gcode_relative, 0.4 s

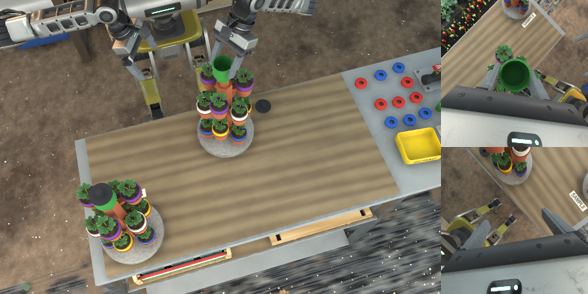R 296 -90 321, 17 30 -94, 86 -51 0, 109. L 437 107 390, 25 -43 -86, -86 -50 0, 57. Base. Camera 1114 -66 1325, -43 10 -90, 27 96 -3

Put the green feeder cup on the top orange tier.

T2 G91 G1 X0.6 Y0.7 Z-14.7 A0.0 B0.0 C0.0 S52.0
